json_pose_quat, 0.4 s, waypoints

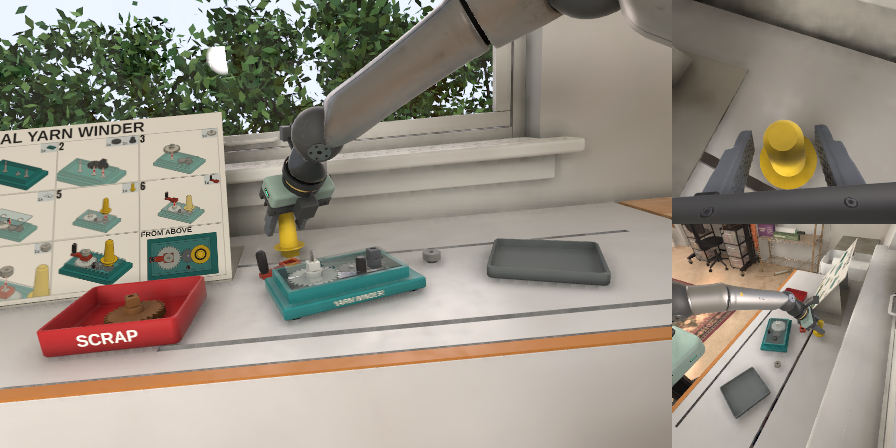R 650 485 58, 60 35 -72, 50 -87 0, 52. Camera -106 393 242, 97 0 -24, -2 -100 -9
{"arm": {"position": [0.650, 0.485, 0.058], "rotation": [0.099, -0.894, -0.240, -0.364], "gripper": 0.052}}

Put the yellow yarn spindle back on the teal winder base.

{"arm": {"rotation": [0.097, -0.896, -0.236, -0.364], "gripper": 0.000}}
